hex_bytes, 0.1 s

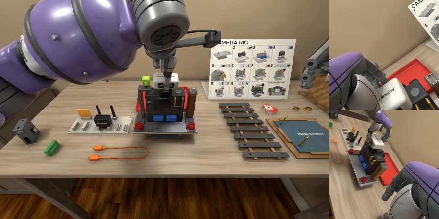R 272 119 199, 0 100 0, -64 0 76, 22, tips 15 21 124, 15 72 125, 6 43 74, -10 40 66. L 5 188 363, -2 98 20, 0 20 -98, 49, tips 15 -13 124, 24 -78 125, 7 -78 125, -10 -42 56. Base. Head 0 40. Camera 439, 0 64 77, 100 0 0

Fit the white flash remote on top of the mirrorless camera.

800800800800800800C57800800800800800800800800800800800800800800800800800800A38800800800800800800800800800800800800800800800800800
